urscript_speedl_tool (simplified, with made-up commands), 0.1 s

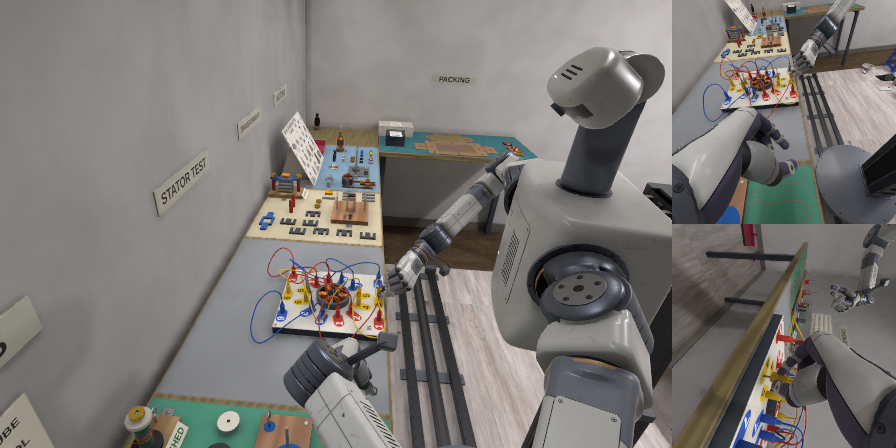R 153 689 862, -80 59 3, -9 -7 -99, 1, tips 16 36 124, 16 58 126, 7 45 64, -11 43 56, -22 41 51. L 80 588 475, 49 87 9, 18 0 -98, 8, tips 15 -31 125, 15 -63 125, 6 -43 74, -10 -40 66, -21 -39 59. Base. Camera 744, 2 48 88, 100 -3 0

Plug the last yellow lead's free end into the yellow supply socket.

right: speedl(in_tool([0.004, -0.003, 0.004, 0.00, 0.00, 0.00]), a=5)
right: rq_move(255)
right: set_thumb([0.000, 0.000, 0.000])
right: set_index([0.000, 0.000, 0.000])
right: set_middle([0.000, 0.000, 0.000])
right: set_ring([0.000, 0.000, 0.000])
right: set_little([0.000, 0.000, 0.000])
left: speedl(in_tool([0.000, 0.000, 0.000, 0.00, 0.00, 0.00]), a=5)
left: rq_move(235)
left: set_thumb([0.000, 0.000, 0.000])
left: set_index([0.000, 0.000, 0.000])
left: set_middle([0.000, 0.000, 0.000])
left: set_ring([0.000, 0.000, 0.000])
left: set_little([0.000, 0.000, 0.000])
set_base([0.000, 0.000, 0.00])
